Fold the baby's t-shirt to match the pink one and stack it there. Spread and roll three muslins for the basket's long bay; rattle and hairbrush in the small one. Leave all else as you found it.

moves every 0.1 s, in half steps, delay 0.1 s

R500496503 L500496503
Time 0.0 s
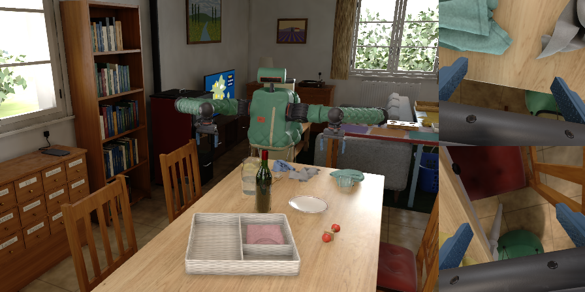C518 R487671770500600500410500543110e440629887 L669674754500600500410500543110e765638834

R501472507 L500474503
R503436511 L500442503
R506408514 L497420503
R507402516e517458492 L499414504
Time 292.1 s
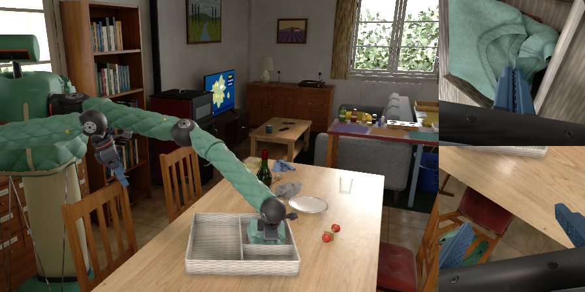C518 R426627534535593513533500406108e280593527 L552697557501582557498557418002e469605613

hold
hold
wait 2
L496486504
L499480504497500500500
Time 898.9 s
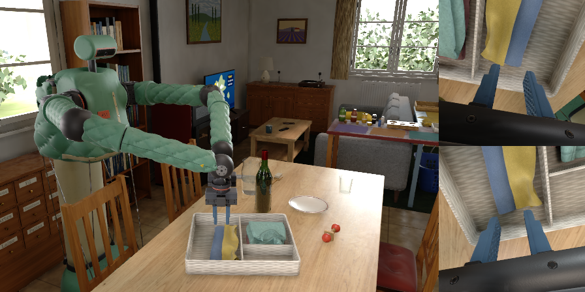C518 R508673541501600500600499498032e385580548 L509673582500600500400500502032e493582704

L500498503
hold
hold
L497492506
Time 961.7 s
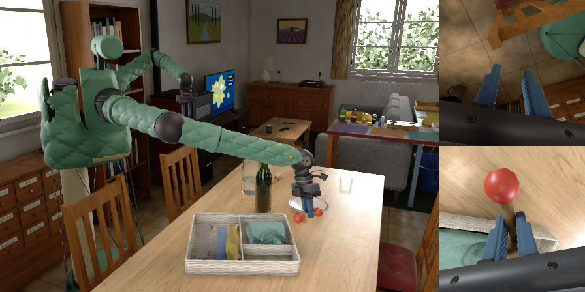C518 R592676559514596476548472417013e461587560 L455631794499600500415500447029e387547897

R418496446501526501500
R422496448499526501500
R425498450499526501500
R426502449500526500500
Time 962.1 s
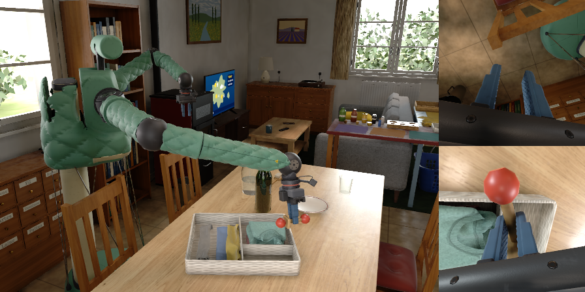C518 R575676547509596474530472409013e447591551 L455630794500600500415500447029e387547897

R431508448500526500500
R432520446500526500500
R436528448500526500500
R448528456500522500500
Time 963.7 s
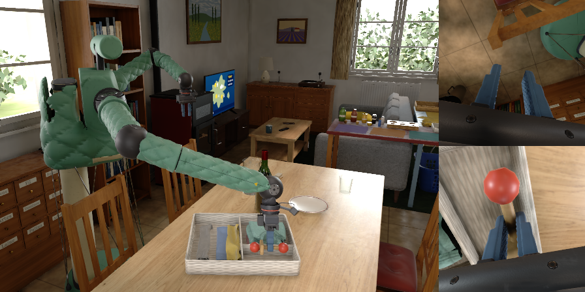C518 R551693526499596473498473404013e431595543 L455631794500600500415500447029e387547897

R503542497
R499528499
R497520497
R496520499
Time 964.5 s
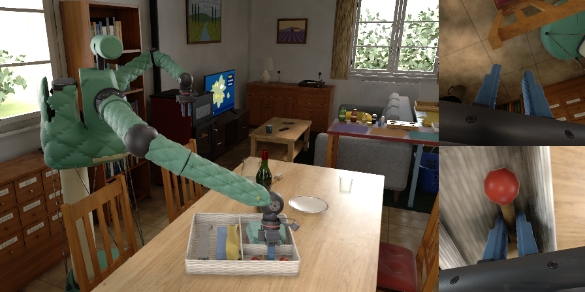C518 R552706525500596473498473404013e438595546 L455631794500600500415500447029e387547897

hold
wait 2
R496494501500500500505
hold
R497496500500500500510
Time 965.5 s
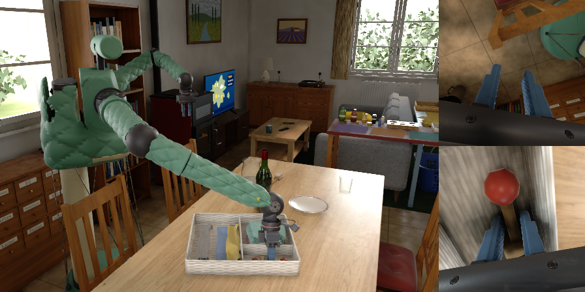C518 R552707525499596473498473404022e439595546 L455631794500600500415500447029e387547897

hold
R496494501500500500508
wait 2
R497496500
R499494501
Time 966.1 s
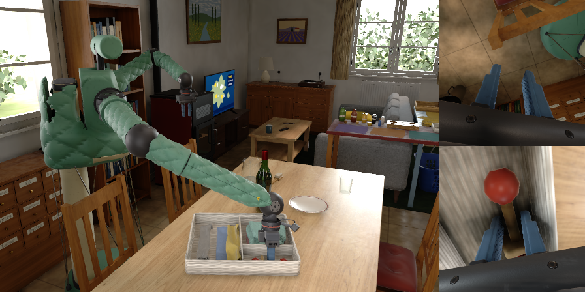C518 R552707525499596473499473404024e439595546 L455631794500600500415500447029e387547897

R497482506
R497468508
R496462510
R496458513501498499506
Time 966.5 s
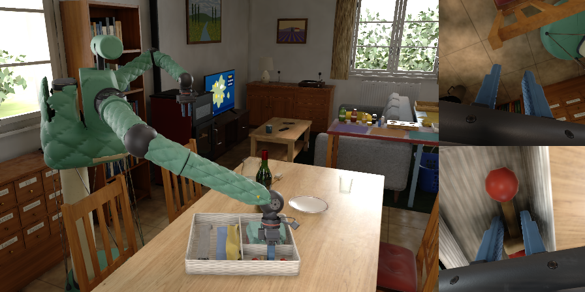C518 R552704526499596473498473404024e437595545 L455631794499600500415500447029e387547897

R493442518507494499500
R489424523514490500510
R486416523518488501500
R486420523518490501500
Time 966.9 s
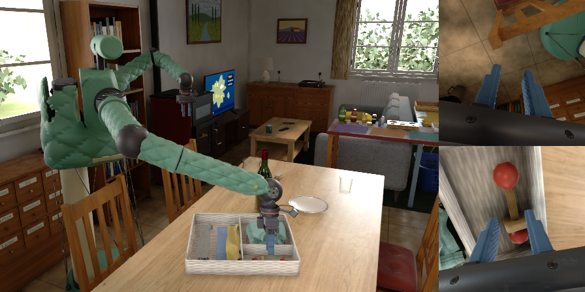C518 R551692529501597478502477403034e430595542 L455631794499600500415500447029e387547897

R490448516511494500500
hold
R499496501
hold
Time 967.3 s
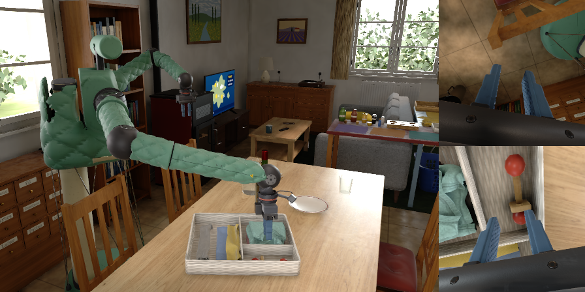C518 R549682532502599486507486401034e425595540 L455630794500600500415500447029e387547897

hold
hold
R494492503
R492492506500498500500
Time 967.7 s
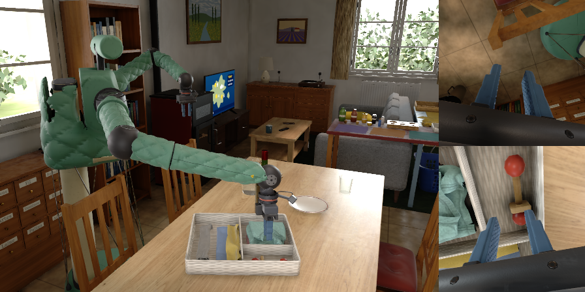C518 R549682532501599486507486401034e425595540 L455631794499600500415500447029e387547897

R487490510
R483486514500498500500
R477482520500498500500
R472478525500496500500
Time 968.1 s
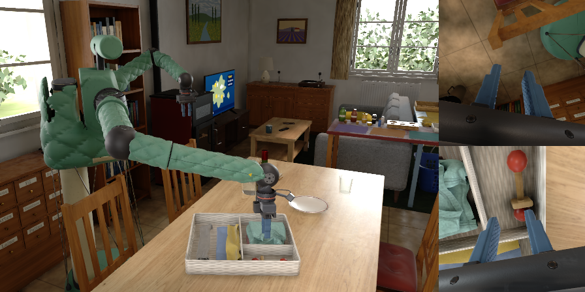C518 R547681534501599486509486401034e423595539 L455631794499600500415500447029e387547897

R466474531501494501500
R462470535501494501500e480508494
R460468542501494501500e473508493
R456466547503494500500e473508493
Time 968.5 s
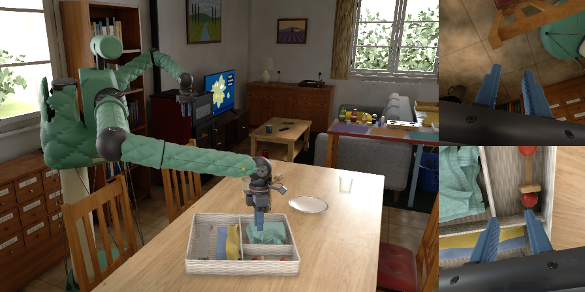C518 R542677539501599486512486402034e416596537 L455631794500600500415500447029e387547897

R452462554501492501500e470506493
R449456559500492500500e467506493
R448456566501492501500e472506494
R445456569501490501500
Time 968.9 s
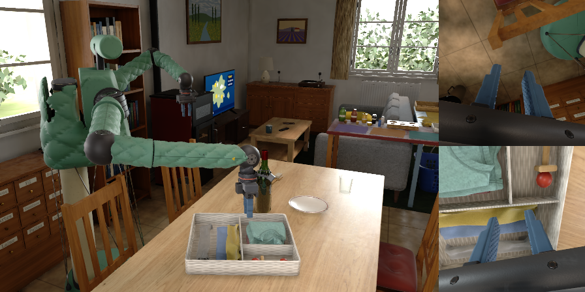C518 R533670550502599487517487402034e406598535 L455631794500600500415500447029e387547897

R446456574501490501500
R450458575503490503500
R452456576503490503500e490506499
R455456576501490501500e493506499
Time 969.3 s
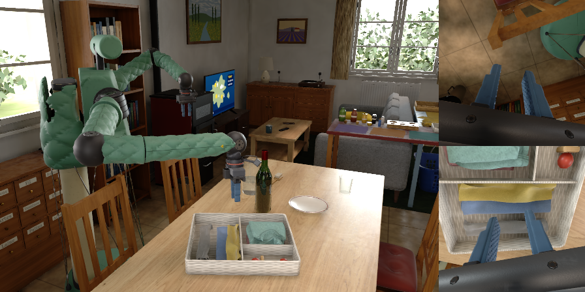C518 R521660567502599488525488404034e399599534 L455631794500600500415500447029e387547897

R458458579503490500500e500502500
R459462578503490503503e510498501
R460460579503490503500e517498503
R462460583501490501500e518496501
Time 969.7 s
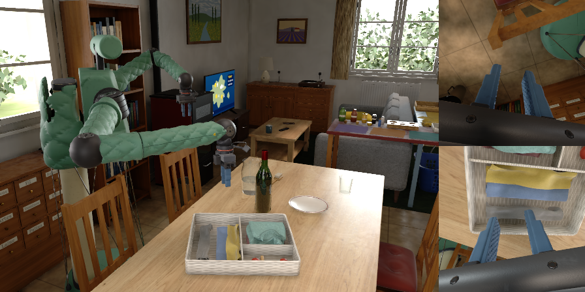C518 R512652583503599489532489406034e396600534 L455631794500600500415500447029e387547897

R462460586501490501500e525496503
R462458592501490501500e537494506
R462460595503490503500e544490507
R463460599503488503500e551490509
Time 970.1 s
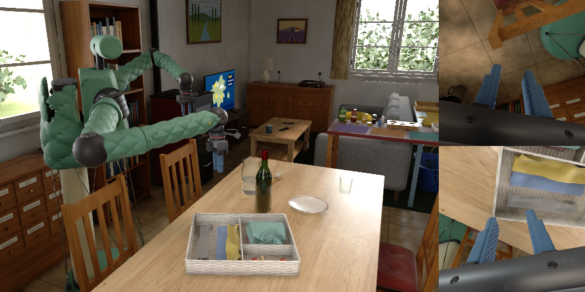C518 R504644601503599490539490408037e399600534 L455631794499600500415500447029e387547897

R470460598503490500500e561486513
R472462602503490500500e569482516
R477466599501490501500e576482517
R484466598501490501500
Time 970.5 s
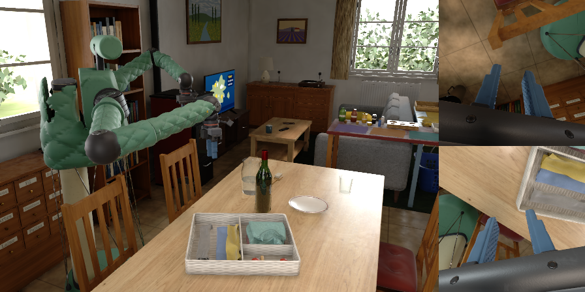C518 R497636622503600492546491412037e410598536 L455631794499600500415500447029e387547897

R491472599503490503500
R499474595503490503500
R508478591501490501500
R516482586503490500500
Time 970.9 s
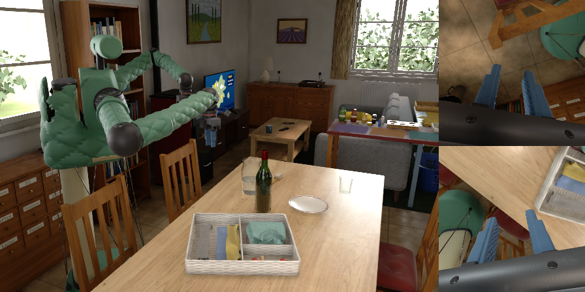C518 R496630643502600493553493415037e428592541 L455631794499600500415500447029e387547897

R525486585503490500500
R534488585501490501500
R541490586501490501500
R545492591503490500500e596468565
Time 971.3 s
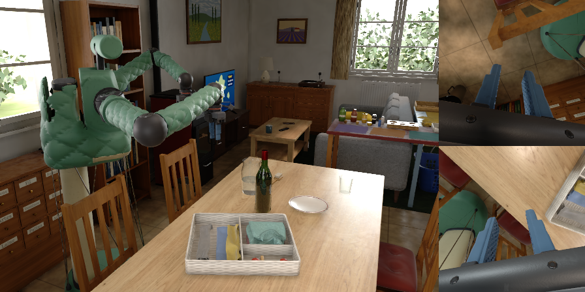C518 R502628661502600494559494419037e448586551 L455631794500600500415500447029e387547897

R549492592503490500500
R549490589501490499500
R551492588501490499500
R552492586503490500500
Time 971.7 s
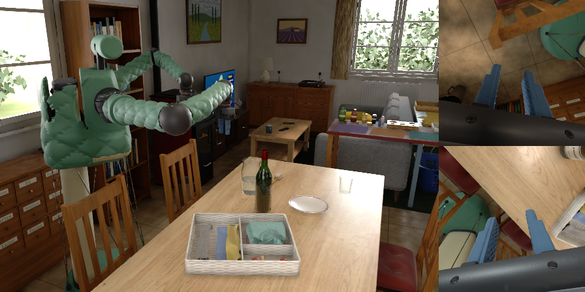C518 R512627678501600495564495423037e467580566 L455631794499600500415500447029e387547897

R552494583503490500500e575478583
R551494579501490499500
R549494572501490499500
R547498566503490500500
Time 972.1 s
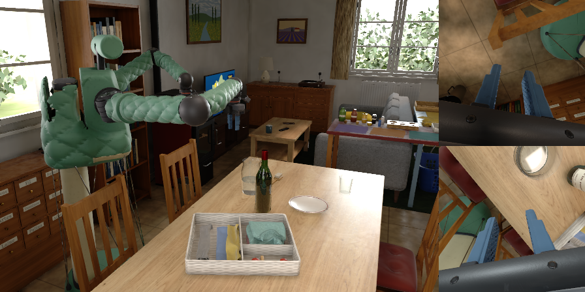C518 R524626696501600496570496428037e482575581 L455631794499600500415500447029e387547897

R549502558503490500500
R552512552501490499503e544498566
R557524548500490500500e541502564
R559534545501490499500e541512566
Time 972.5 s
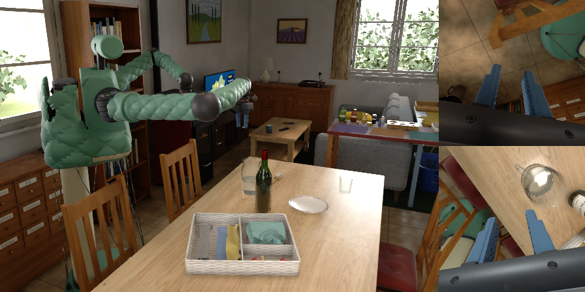C518 R535627710501600498575498434037e492575594 L455631794500600500415500447029e387547896

R564544538501490499500e537522559
R568552534503490500500e535524561
R568560528503490500500e532528558
R566560524501490499500e530532555
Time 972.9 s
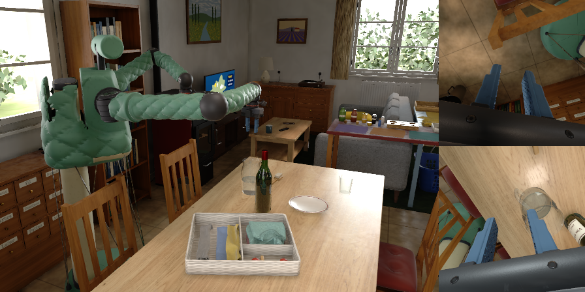C518 R549635719501600498580498440040e498577605 L455631794500600500415500447029e387547896

R561558518501492499500e527532552
R554554514501492499500e524530550
R548548511501494499500e521526547
R544544507501494499500
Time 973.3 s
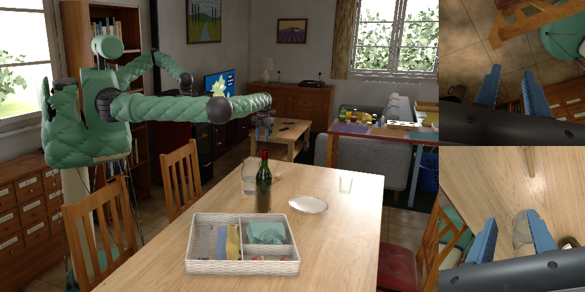C518 R565650724500600499584500446040e503583614 L455631794499600500415500447029e387546896

R537538506
R531532503500496500500
R524526501
R517520503500498497500
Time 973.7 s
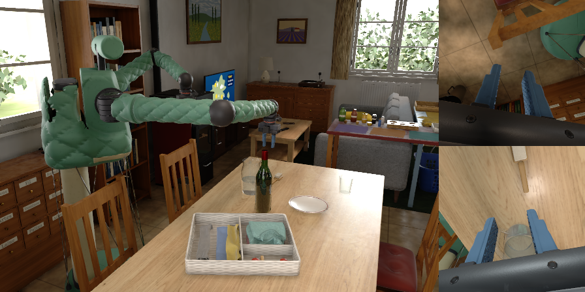C518 R574659726499600500586500449040e505587619 L455631794500600500415500447029e387547896

R511510503500498497500
R506504500
hold
R497498500
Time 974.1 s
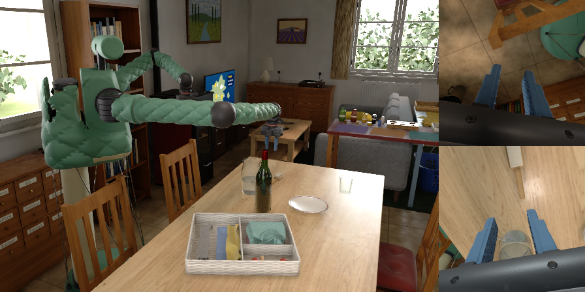C518 R577663726500600500587500450040e506589621 L455631794500600500415500447029e387547896

hold
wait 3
R497498500
hold
hold
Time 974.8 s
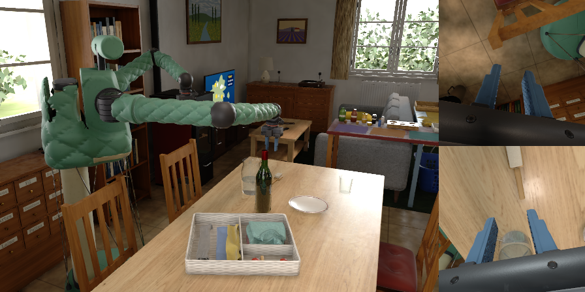C518 R577663726500600500587500450040e506589621 L455631794500600500415500447029e387547896

hold
Re507492521 Le508508500
Re508472525
Re508460528
Re507454530
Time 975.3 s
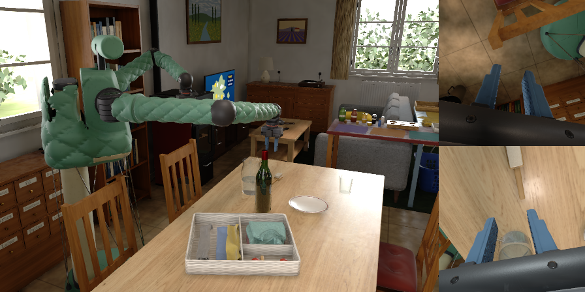C518 R577664726500600500587500450040e506585622 L455631794500600500415500447029e387547897

Re506450531
Re507456535
Re507458538
Re507458541
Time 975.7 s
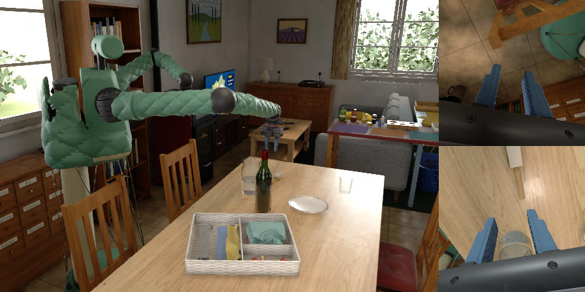C518 R577663726500600500587500450040e506574625 L455631794500600500415500447029e387547897

Re506456542
R497496500e506472537
Re507494527
hold
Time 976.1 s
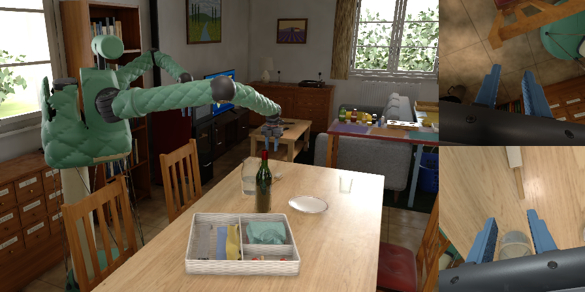C518 R577663726500600500587500450040e506563629 L455631794500600500415500447029e387547897

hold
hold
hold
R501506501
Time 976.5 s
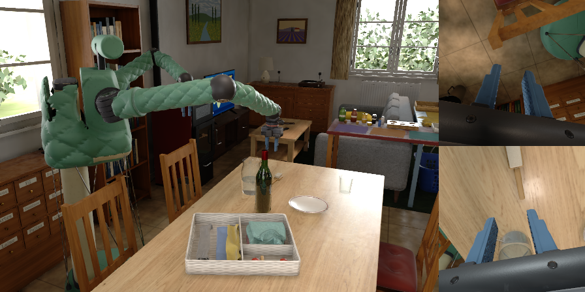C518 R577663726500600500587500450040e506563629 L455631794499600500415500447029e387547897

R504518501e514540520
R510534504e517562520
R516550504e518560530
R517560506e518554538
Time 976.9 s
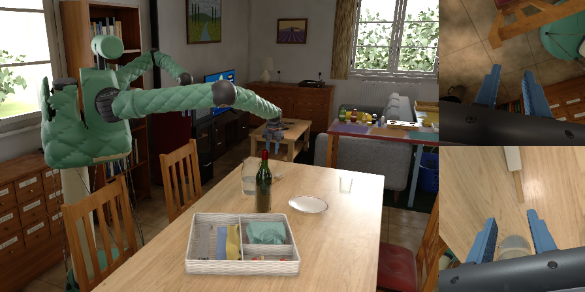C518 R579669727500600500586500450040e507568630 L455631794500600500415500447029e387547897

R514560506e517548540
R510562504e514548537
R510560504e513544538
R508562503e513550538
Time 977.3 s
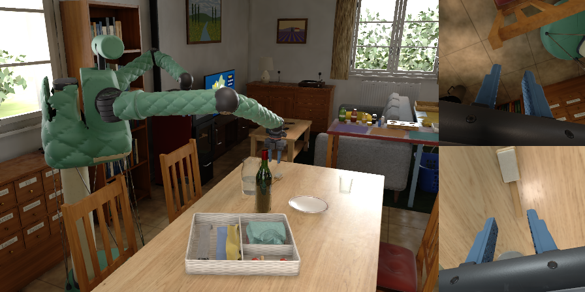C518 R583683728500600500587500450040e509577634 L455631794500600500415500447029e387547897

R506562503e511550537
R504562501e511548540
R504556501500500500497
R501544501
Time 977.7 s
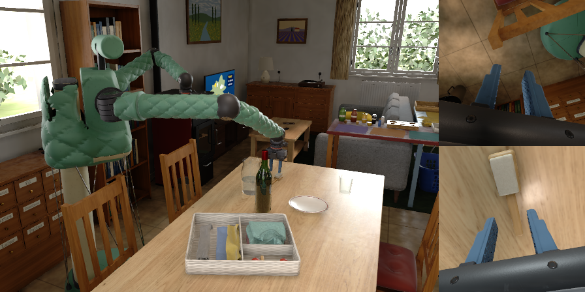C518 R584697728500600500587500450040e511584639 L455631794500600500415500447029e387547897

R500526500
R497510500
hold
hold
